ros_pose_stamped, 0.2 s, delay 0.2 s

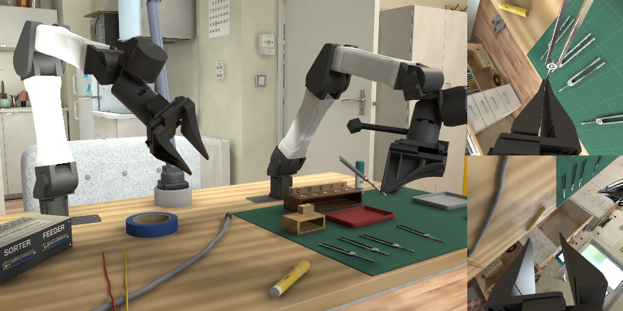R 367 -64 950, 54 54 -64, -15 81 56, 42. L 505 266 898, 30 -53 -79, -55 58 -60, 3. Camera 1157 -343 1083, -90 41 -14, 41 91 -1
right_pose: {position: {x: 0.3674, y: -0.0642, z: 0.9501}, orientation: {x: 0.015, y: 0.905, z: 0.306, w: 0.294}}
right_gripper: {position: 0.0420}
left_pose: {position: {x: 0.5045, y: 0.2658, z: 0.8982}, orientation: {x: -0.326, y: 0.889, z: -0.318, w: 0.050}}
left_gripper: {position: 0.0028}

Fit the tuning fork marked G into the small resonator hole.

right_pose: {position: {x: 0.3768, y: 0.0183, z: 0.9472}, orientation: {x: -0.282, y: 0.826, z: 0.267, w: 0.408}}
left_pose: {position: {x: 0.4725, y: 0.2282, z: 0.9114}, orientation: {x: -0.397, y: 0.838, z: -0.373, w: -0.044}}
left_gripper: {position: 0.0000}
